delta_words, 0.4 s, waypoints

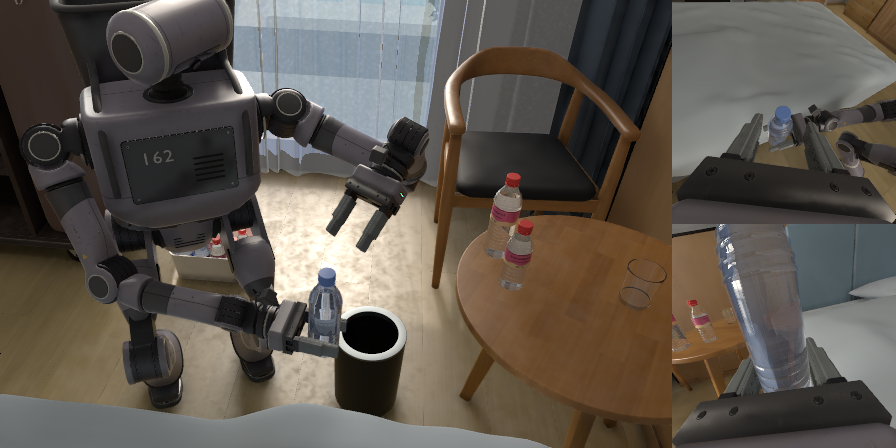R 17 845 762, 97 3 -25, -25 0 -97, 57. L 35 635 810, -51 62 -60, -77 0 64, 58. Camera 1533, 1 60 80, 100 -2 0

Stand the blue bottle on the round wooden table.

R up 1 close 6 L left 38 down 55 near 44
